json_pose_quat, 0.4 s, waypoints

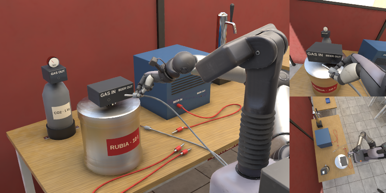R 543 16 309, 16 65 -75, 97 -24 0, 4, tips 14 28 104, 13 51 105, 6 38 53, -8 36 47. Base. Camera -357 486 749, 80 -44 -41, -50 -87 -4
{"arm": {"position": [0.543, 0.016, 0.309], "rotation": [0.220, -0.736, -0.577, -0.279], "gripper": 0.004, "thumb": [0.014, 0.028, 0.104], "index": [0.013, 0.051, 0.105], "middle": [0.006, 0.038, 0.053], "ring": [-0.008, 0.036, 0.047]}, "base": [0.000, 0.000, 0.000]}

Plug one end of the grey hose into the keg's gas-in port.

{"arm": {"gripper": 0.000, "thumb": [0.017, 0.052, 0.092], "index": [0.018, 0.027, 0.093], "middle": [0.006, 0.038, 0.052]}}
